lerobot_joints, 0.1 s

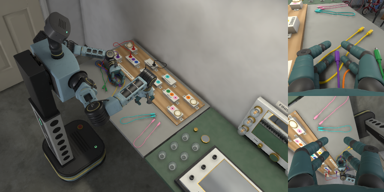R joints 44 122 -32 116 -56 90 30, 310 -441 303, 5 13 -99, -92 40 0, 31, tips 19 -24 131, 19 24 131, -19 24 131, -19 -24 131. L joints 37 20 -58 74 111 -63 3, 421 -76 28, -25 -89 -37, -96 27 0, 20, tips 19 18 131, 19 -18 131, -19 -12 130, -19 19 129. Torso joints 686. Base. Camera -333 -1087 1500, 44 44 -79, 77 -64 7
{"right_j1.pos": 44.3, "right_j2.pos": 122.5, "right_j3.pos": -32.3, "right_j4.pos": 116.1, "right_j5.pos": -55.6, "right_j6.pos": 90.3, "right_j7.pos": 30.4, "right_grip.pos": 28, "right_thumb_x.pos": 18.5, "right_thumb_y.pos": -23.6, "right_thumb_z.pos": 130.7, "right_index_x.pos": 18.6, "right_index_y.pos": 23.9, "right_index_z.pos": 131.0, "right_middle_x.pos": -18.6, "right_middle_y.pos": 23.7, "right_middle_z.pos": 130.9, "right_ring_x.pos": -18.6, "right_ring_y.pos": -24.0, "right_ring_z.pos": 130.6, "left_j1.pos": 36.7, "left_j2.pos": 20.4, "left_j3.pos": -57.8, "left_j4.pos": 73.7, "left_j5.pos": 110.8, "left_j6.pos": -62.6, "left_j7.pos": 2.6, "left_grip.pos": 18, "left_thumb_x.pos": 18.5, "left_thumb_y.pos": 17.9, "left_thumb_z.pos": 131.1, "left_index_x.pos": 18.6, "left_index_y.pos": -18.0, "left_index_z.pos": 131.2, "left_middle_x.pos": -18.6, "left_middle_y.pos": -11.7, "left_middle_z.pos": 129.9, "left_ring_x.pos": -18.6, "left_ring_y.pos": 18.8, "left_ring_z.pos": 128.9, "t1.pos": 686.4, "forward.pos": 0.0, "left.pos": 0.0, "turn_left.pos": 0.0}

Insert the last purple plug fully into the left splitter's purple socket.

{"right_j1.pos": 44.3, "right_j2.pos": 122.5, "right_j3.pos": -32.2, "right_j4.pos": 116.1, "right_j5.pos": -55.6, "right_j6.pos": 90.3, "right_j7.pos": 30.5, "right_grip.pos": 28, "right_thumb_x.pos": 18.5, "right_thumb_y.pos": -23.6, "right_thumb_z.pos": 130.6, "right_index_x.pos": 18.6, "right_index_y.pos": 24.4, "right_index_z.pos": 130.9, "right_middle_x.pos": -18.6, "right_middle_y.pos": 24.0, "right_middle_z.pos": 130.4, "right_ring_x.pos": -18.6, "right_ring_y.pos": -24.1, "right_ring_z.pos": 130.6, "left_j1.pos": 36.5, "left_j2.pos": 20.5, "left_j3.pos": -57.9, "left_j4.pos": 73.7, "left_j5.pos": 110.6, "left_j6.pos": -62.6, "left_j7.pos": 2.3, "left_grip.pos": 18, "left_thumb_x.pos": 18.5, "left_thumb_y.pos": 17.7, "left_thumb_z.pos": 131.3, "left_index_x.pos": 18.6, "left_index_y.pos": -18.4, "left_index_z.pos": 131.2, "left_middle_x.pos": -18.6, "left_middle_y.pos": -8.7, "left_middle_z.pos": 129.9, "left_ring_x.pos": -18.6, "left_ring_y.pos": 19.8, "left_ring_z.pos": 130.9, "t1.pos": 686.2, "forward.pos": 0.0, "left.pos": 0.0, "turn_left.pos": 0.0}
